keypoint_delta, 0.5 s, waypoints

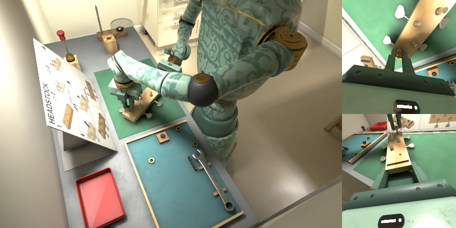R -22 726 726, -50 34 -80, -85 0 53, 63. L -139 684 561, 0 100 -1, 97 -1 -26, 18. Base. Camera 751, 4 79 61, 100 -5 0

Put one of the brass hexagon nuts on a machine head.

R500500500491501505508501495 L501510500482501505517500496 B500500500
